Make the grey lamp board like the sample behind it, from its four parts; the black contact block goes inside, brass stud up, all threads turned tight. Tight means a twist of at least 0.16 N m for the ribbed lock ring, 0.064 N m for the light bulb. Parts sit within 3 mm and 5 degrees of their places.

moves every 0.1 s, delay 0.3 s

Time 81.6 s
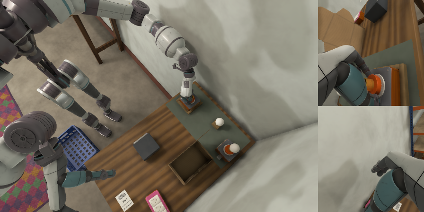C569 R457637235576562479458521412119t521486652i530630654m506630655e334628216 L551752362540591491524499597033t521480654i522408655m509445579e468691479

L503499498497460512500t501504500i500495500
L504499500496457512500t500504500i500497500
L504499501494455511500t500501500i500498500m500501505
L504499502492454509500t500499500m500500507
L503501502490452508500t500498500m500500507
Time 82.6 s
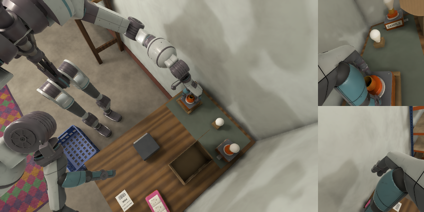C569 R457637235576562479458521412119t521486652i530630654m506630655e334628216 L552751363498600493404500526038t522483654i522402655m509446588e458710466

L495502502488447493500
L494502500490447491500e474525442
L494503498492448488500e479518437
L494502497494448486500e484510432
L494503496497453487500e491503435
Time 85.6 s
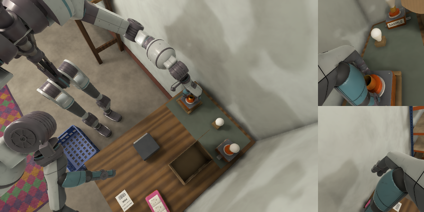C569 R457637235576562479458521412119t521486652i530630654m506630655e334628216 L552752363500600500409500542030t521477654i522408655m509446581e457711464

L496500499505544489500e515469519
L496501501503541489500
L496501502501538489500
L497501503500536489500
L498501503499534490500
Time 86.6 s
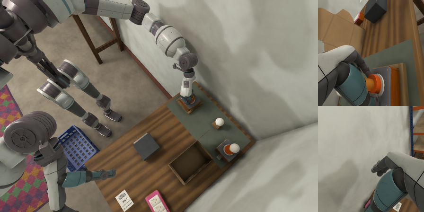C569 R457637235576562479458521412119t521486652i530630654m506630655e334628216 L551752363542590485533500595031t521478653i522408654m509444578e468690479

L500499499501499501500t501490499i500509499
L500499499501496502500t500495500i500504500
L500499498501488504500t500501500i501500500
L501499498502479507500i500499500
L502498497501472509500e497508496
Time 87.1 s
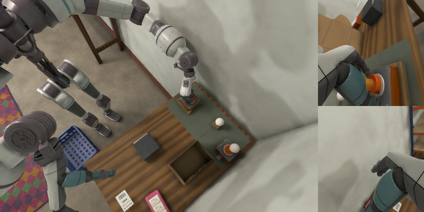C569 R457637235576562479458521412119t521486652i530630654m506630655e334628216 L551752362542590485535500594031t521478653i522408654m509444578e468690479

L502498497500466511500t501500500i500499500
L502500498499463512500t501501500i500498500
L505498499498461512500t501503500i500496500
L504500500496459512500
L503500501494457510500t500501500i500498500m500500501
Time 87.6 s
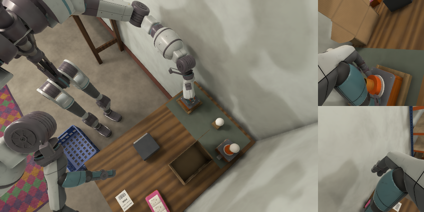C569 R457637235575562479458521412119t521486652i530630654m506630655e334628216 L551752362531595501495500600035t521481653i522407654m509444578e468692477

L503500501492455509500i500499500m500501506
L503500503490452508500m500501507
L502501504488450507500m500500507
L501501504487448504500i500499500m500500507
L499501504487448502500m500500507
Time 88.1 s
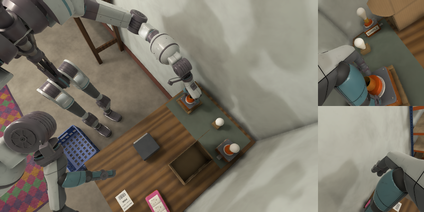C569 R457637235576562479458521412119t521486652i530630654m506630655e334628216 L552752362505600505427500568039t521483653i522403654m509444580e464701471

L497501504487448499500i499499500m500501506
L496502504488447496500
L495503502489447493500
L494503500490448491500e474527444
L493503499492448488500e478520439
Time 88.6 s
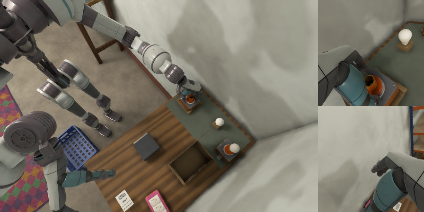C569 R457637235576562479458521412119t521486652i530630654m506630655e334628216 L552751363503598480402499481038t521483653i522402654m509445591e451719458

L494503497494447486500e484512433
L494503495496452487500e490505434
L495503495499461489500e497498443
L497502497501474492500
L499501499501487496500
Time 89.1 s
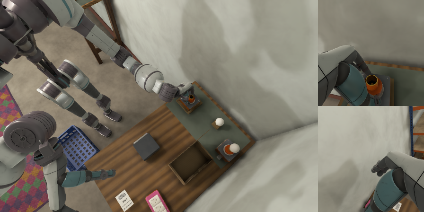C569 R457637235576562478458521412119t521486652i530630654m506630655e334628216 L551752363546587484468499405038t521483653i521402654m509446593e438732428

L499501501
hold
hold
L500500499501501501500t500496500i500503500
L501500500500503501500t500495500i501505500
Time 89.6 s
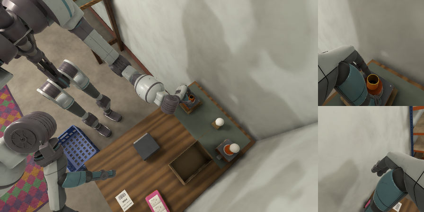C569 R457637235576562479458521412119t521486652i530630654m506630655e334628216 L550752363557582500500500400038t521483653i521402654m509446593e437731411

L501500501500505502500t500495500
L501500502500509503500t500496500i501505500
L502500502501518505500t500501500i500501500
L503500503502528508500t500496500i500504500m500500499e502502541
L504499504504540512500t500491499i501509499m500500496
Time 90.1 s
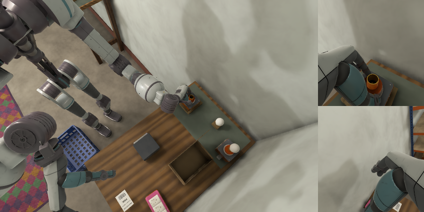C569 R457637234576562479458521412119t521486652i530630654m506630655e334628216 L550752363555584497494500400033t522479653i522406654m509446593e437732412

L506498504506550514500t501486498i502513498e514491566
L506498502509554513500m500500496e521483568
L506498500511555510500t501485498i502514498m500500496e525475562
L505498498512555508500t500486498m500500496e527469555
L504498497513555506500m500500496e529465548
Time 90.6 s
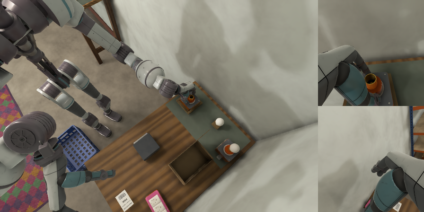C569 R457637235576562479458521412119t521486652i530630654m506630655e334628216 L551752363528593477433501425030t522478653i522408654m509446589e440731435

L503499496514555502500m500500496e529463541
L501499496514555499500
L500499496513553497500m500500496
L498499497511551495500
L497499497509548492500
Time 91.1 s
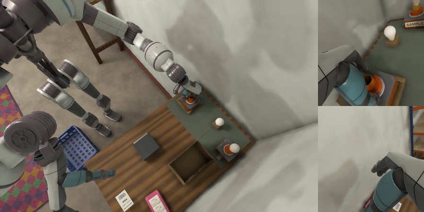C569 R457637235576562479458521412119t521486652i530630654m506630655e334628216 L552752363500600493401501517030t521477653i522408654m509446583e455715461

L497500498507546491500t502486498m500499498e518468520
L496500499506544490500
L497500500504541489500
L497500501502539490500
L497500501501536490500
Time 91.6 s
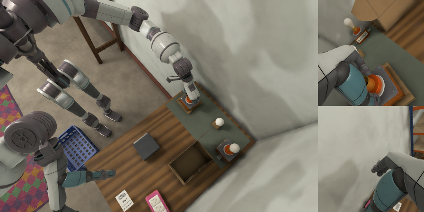C569 R457637235576562479458521412119t521486652i530630654m506630655e334628216 L552752362514599509445500583030t521477653i522408654m509445580e466697473

L497501502500534489500
L497501503499530490500
L498501502498524493500
L499500501498516496500
L499500500499508498500
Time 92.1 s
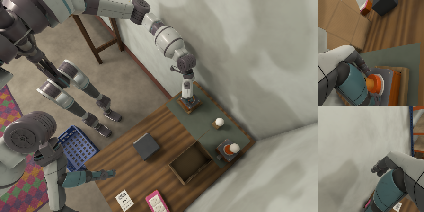C569 R457637235576562479458521412119t521486652i530630654m506630655e334628216 L551752362538593496512499599031t522478654i522408655m509445579e469689479

Lt498485498
hold
hold
Lt499493499i501507499
L499500500500500499500t501500500i500499500
Lt500501500
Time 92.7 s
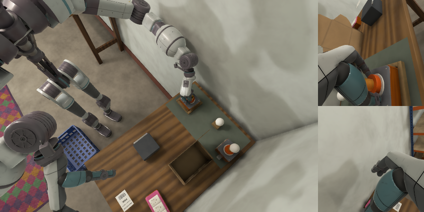C569 R457637235576562479458521412119t521486652i530630654m506630655e334628216 L551752363542589484536500593031t524478654i522408655m509445579e469689480

Li500499500
Lt499500500i500499500
L500499500t500501500i500499500
L500498499t500504500i500495500m500500501
L500497499500499500500t498507499i500492500m500501507
L499493499500493501500t498510499i500489500m500502509
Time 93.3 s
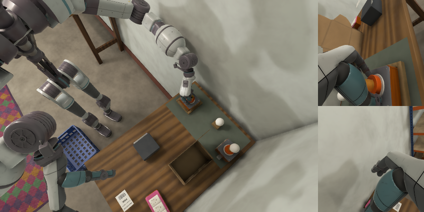C569 R457637235576562479458521412119t521486652i530630654m506630655e334628216 L550752363543589484536499593035t524481654i522407655m509445579e469689480

L499487500500485502500i500490500m500502509
L498481499501479502500t499505500m500500507
L497477498501475501500m500499505
L498475497500474501500t499500500
L500476497500474503500m500500502
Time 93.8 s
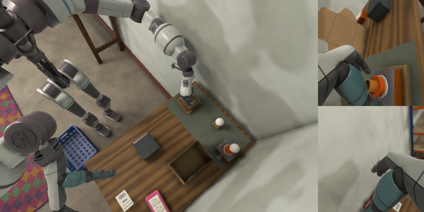C569 R457637234576562479458521412119t521486652i530630654m506630655e334628216 L550748363543590491521500598050t522491653i521394655m509447588e469688482

L504481496499474506500
L508486494497475509500
L512492492496477512500
L515495491494479514500
L517497491493479514500
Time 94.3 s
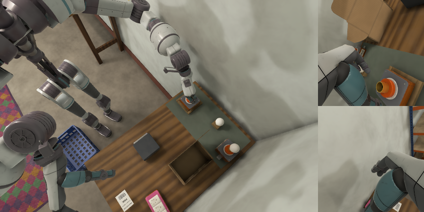C569 R457637235576562479458521412119t521486652i530630654m506630655e334628216 L550736362536593510474500597051t521491653i522393655m509446593e469688481

L516499492492479514500
L516500492490479513500
L516500492489479511500
L516501493489479510500
L515501493489479509500
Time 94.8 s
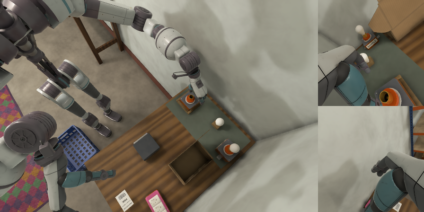C569 R457637234575562479458521412119t521486652i530630654m506630655e334628216 L557735357507600506438499579051t521491653i522393655m509446593e472693468

L515502494488478508500
L514502494488478506500
L514503494487478505500
L513503494486478504500
L513504494486478503500e488515492
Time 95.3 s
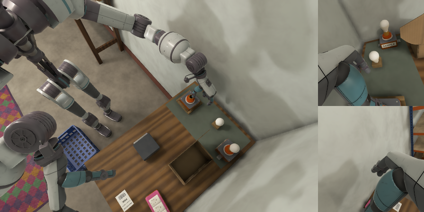C569 R457637234576562479458521412119t521486652i530630654m506630655e334628216 L565735353490598483412499548051t521491653i522393655m509446593e471698460

L513504494486478502500e487517491
L513503494485479501500
L512508495484479500500
L513506494484479498500
L512505493484479497500
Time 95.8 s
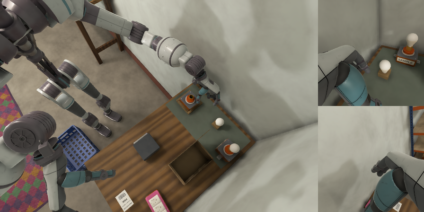C569 R457636235576562479458521412119t521486652i530630654m506630655e334628216 L572736348494590457401500513051t521491653i522393655m509446593e466706454

L512507492483479496500
L513509491483480494500
L514512487485481493500
L514514483487482493500
L513515479492488495500
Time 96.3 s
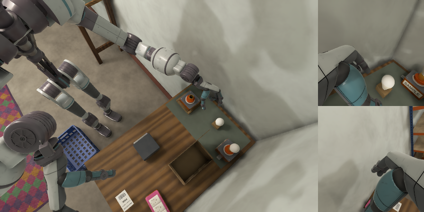C569 R457637235576562479458521412119t521486652i530630654m506630655e334628216 L581739344519570432404499472051t521491653i522393655m509446593e455720444

L511516478497495497500
L510512482
L507511487500499499500e504496486
L503506493e502498493
hold
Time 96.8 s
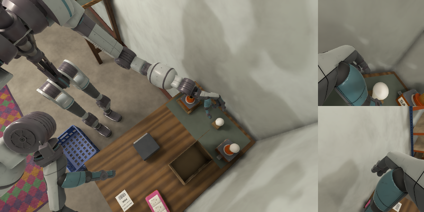C569 R457637234576562479458521412119t521486652i530630654m506630655e334628216 L588745335538557427412499453051t521491653i522393655m509446593e445728422

hold
hold
L502503496499498500500t500497500i500501500
L504507492499496500500t500494500i500505500e501498488
L505509489499496499500e503496489
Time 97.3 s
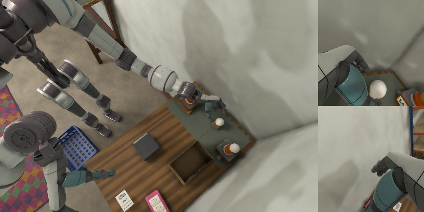C569 R457637235576562479458521412119t521486652i530630654m506630655e334628216 L590747332539556427412500452051t521491653i522393655m509446593e446726419

L505507491t500495500i500505500e504496491
L504506492500499500500t500496500i500505500e503496490
L504505493500499500500t500496500i500505500e503497490
L503505493t500496500i500505500e503497491
L503505495t500496500i500505500
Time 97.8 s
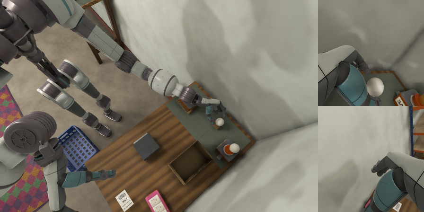C569 R457637234576562479458521412119t521486652i530630654m506630655e334628216 L592750328543555428414500449044t521486653i522398655m509446593e447725414

L502501497t500496500i500505500
Lt500496500i500505500
Lt500497500i500505500
Lt500497500i501505500
Lt500497500i501505500
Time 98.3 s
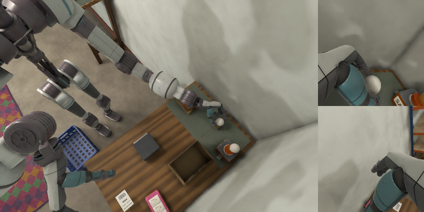C569 R457637234576562479458521412119t521486652i530630654m506630655e334628216 L594753325544555429415500448033t521479653i522406655m509446593e449724410

Lt500501500i500502500
L501497500t501497500i500503500
L501493500t501493499i501506499m500500497
L500487500t501490499i501509498m500501496e505498508
L500482500e509496515
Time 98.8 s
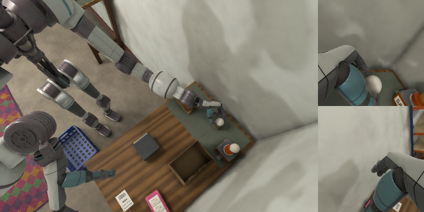C569 R457637235576562479458521412119t521486652i530630654m506630655e334628216 L593753325544555429415500448029t521478653i522410655m509446593e449724410

L500480500t501490499i501510499m500500496e509496513
L500482500t501489499i501509499m500500496e505497507
L500490500m500500496e502498503
L500496500m500500496
hold
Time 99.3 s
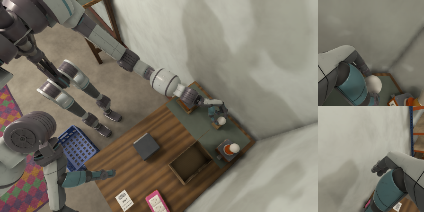C569 R457637235576562479458521412119t521486652i530630654m506630655e334628216 L594745325544555429415500448027t521476653i522412654m509447588e451723414

Lm500500496
L499499500
L496493503500499500500
L490488509500497500500m500499498
L479487518500494500500
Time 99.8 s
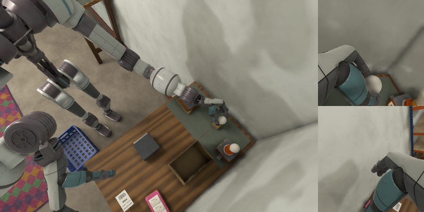C569 R457637234576562479458521412119t521486652i530630654m506630655e334628216 L594743325544555429415500448027t522476653i522412655m509447582e452722415

L468489526499492500500e469523514
L460491533499490500500m500498499e462526518
L456489538499488499500e464522527
L454486539499487499500e466518530
L455484539499487500500e465516524
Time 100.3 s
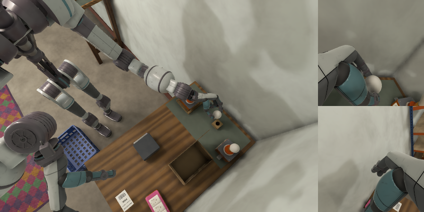C569 R457637234575562479458521412119t521486652i530630654m506630655e334628216 L583737334550554433420499440027t522476653i522412655m509446579e444728419

L456484536500488500500e464516514
L460482534500489500500e466514509
L467487529500490500500e475509512
L474493522500492500500e483504514
L484502514500495500500e488503510
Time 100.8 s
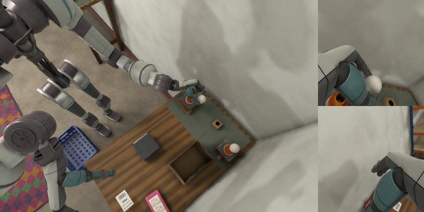C569 R457637235576562479458521412119t521486652i530630654m506630655e334628216 L562730353564553444434499425028t522476653i522412655m509444578e424739432

L492508507e491503504
L498508502500499500500e495502501
Le499500500
L500500499
hold
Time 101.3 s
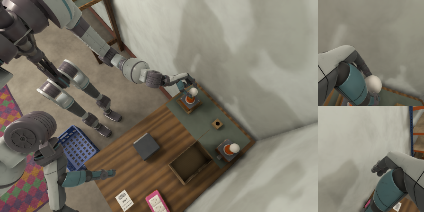C569 R457637235575562479458521412119t521486652i530630654m506630655e334628216 L550728365570553452444499417028t522476653i522412655m509444578e414742437

hold
hold
L500501500
L500504500
L500505501
L500505501
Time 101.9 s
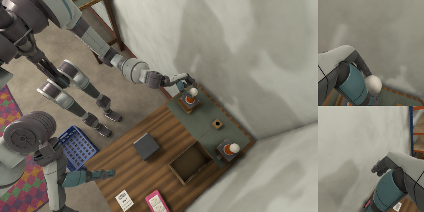C569 R457637235576562479458521412119t521486652i530630654m506630655e334628216 L550728364570552452444499417028t522476653i522412655m509444578e414742437

L500505500
L500505500
L500505500
L500506500
L500506500
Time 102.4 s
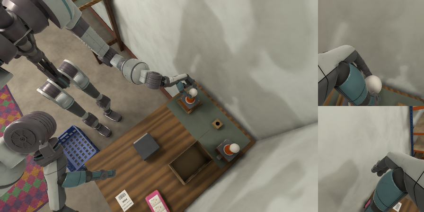C569 R457637235576562479458521412119t521486652i530630654m506630655e334628216 L550731365570552452444499417028t522476653i522412655m509444578e413742437

L500505500
L500503500
L500502500
hold
hold
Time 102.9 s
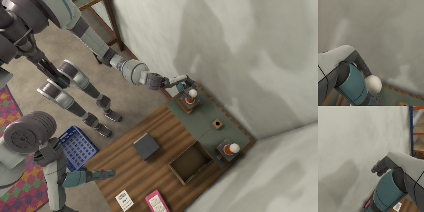C569 R457637234576562479458521412119t521486652i530630654m506630655e334628216 L550733364570552452444499417028t522476653i522412655m509444578e412743437

L501500500502505503500e509496513
L503498500505512506500
L506498501509521510500t499491498
L507497502512529512500e544473555
L507497501515534512500e554462562
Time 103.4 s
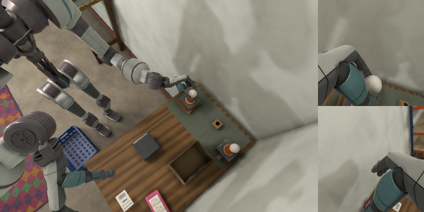C569 R457637234576562479458521412119t521486652i530630654m506630655e334628216 L550734364566555450440499420028t522476653i522411655m509444578e413742439

L507497500517537511500e558453558
L507497498520540509500e560445550
L507496496522545507500e561440540
L505496496523547503500e556441526
L504497496522547499500
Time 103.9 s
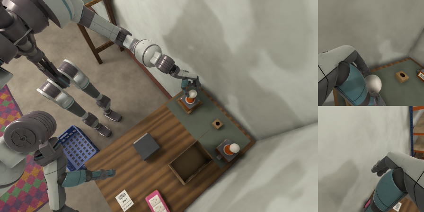C569 R457637235576562479458521412119t521486652i530630654m506630655e334628216 L552734364522579443407500464027t521476653i522411655m509444578e436727465

L503496495521547496500
L500497494519548492500
L498497494517548488500
L497498495516548484500
L496498496513548481500
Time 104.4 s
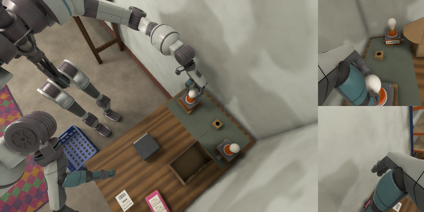C569 R457637235575562478458521412119t521486652i530630654m506630655e334628216 L552734363489597481412499547027t521475653i522411655m509444578e463699476

L495499498510548479500
L494500500506546478500
L494500502502542478500e499487517
L495500503499539479500e497488519
L496501504497534481500
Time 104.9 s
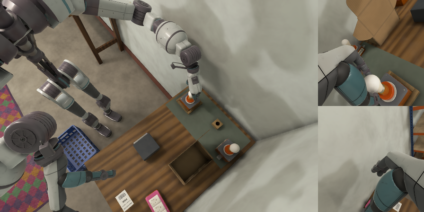C569 R457637234576562479458521412119t521486652i530630654m506630655e334628216 L551734362519598505480499598027t521475653i522411655m509444578e471688475

L497502503495527484500
L499501502496516491500
hold
hold
hold
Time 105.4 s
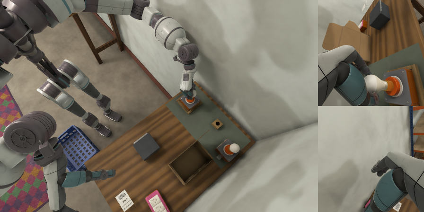C569 R457637235576562479458521412119t521486652i530630654m506630655e334628216 L550734363549585481539498592027t521475653i522411655m509444578e469684484

hold
Lt500493499i501508498
L500499500501499501500t500498500i500503500
L500499500501498501500t500501500i500499500
L500499499501496501500
L500499499502491502500t500501500i500499500
